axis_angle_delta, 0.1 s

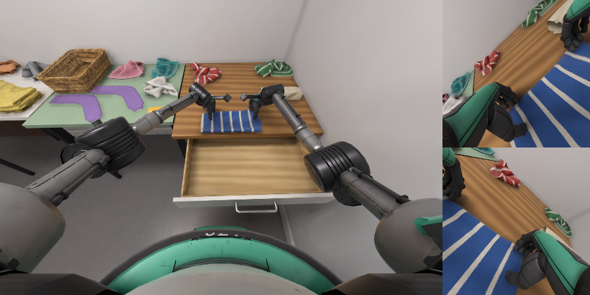R 684 -165 822, 1 0 -100, 99 10 1, 46, tips 15 16 124, 21 77 125, 4 77 125, -12 79 122, -28 80 109. L 676 49 823, 0 -1 -100, -99 11 0, 45, tips 15 -17 124, 21 -77 125, 4 -77 125, -13 -78 121, -28 -80 109. Base. Head 0 52. Camera 103 0 1349, 57 0 -82, 0 -100 0

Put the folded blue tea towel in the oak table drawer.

right position: -0.1 0.1 -0.6; gripper: 4.6; thumb: 0.0 0.0 0.0; index: 0.0 0.0 0.0; middle: 0.0 0.0 0.0; ring: 0.0 0.0 0.0; little: 0.0 0.0 0.0
left position: -0.3 -0.1 -0.6; rotation: 0.37 -0.87 -0.33 0.1; gripper: 4.5; thumb: 0.0 0.0 0.0; index: 0.0 0.0 0.0; middle: 0.0 0.0 0.0; ring: 0.0 0.0 0.0; little: 0.0 0.0 0.0
base: 0.0 0.0 0.0
